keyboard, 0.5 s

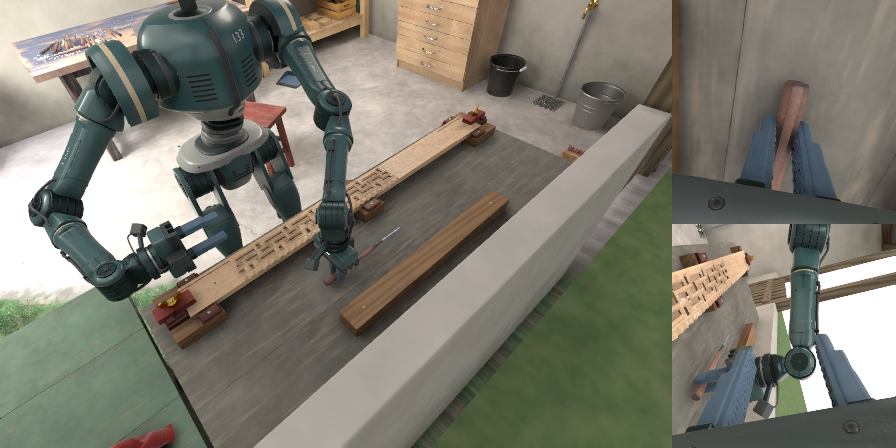R -285 544 520, 79 -1 61, 0 -100 -1, 50. L -40 749 537, -1 100 1, -65 -1 76, 14. Base. Camera 1576, -4 73 69, 100 6 0

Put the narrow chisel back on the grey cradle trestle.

R> a1 L> f5 x14
